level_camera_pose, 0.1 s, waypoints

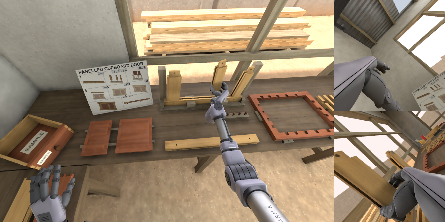R 311 566 615, -20 0 98, 97 -16 20, 47, tips 14 14 124, 23 76 125, 5 77 125, -14 79 122, -34 73 109. L -372 521 91, -21 18 96, 4 98 -17, 96, tips 15 12 123, 26 -105 124, 5 -106 125, -16 -106 122, -40 -102 103. Base. Head -12 54. Camera 752, 0 81 59, 100 0 0
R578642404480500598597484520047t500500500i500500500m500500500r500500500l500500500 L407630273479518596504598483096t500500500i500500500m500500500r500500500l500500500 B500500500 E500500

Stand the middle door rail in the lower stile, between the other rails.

R577643404489499599599495511033t507551481i498471491m500481494r501490498l500496500 E500501
